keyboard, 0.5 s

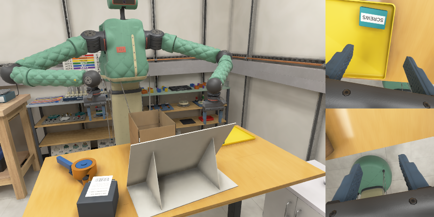R -363 368 1051, 0 100 0, -95 0 -31, 60. L 272 438 1124, -1 100 1, -98 0 -18, 82. Base. Camera 570, -1 30 95, 100 3 0

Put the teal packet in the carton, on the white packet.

L> d15 f10 w1 q3
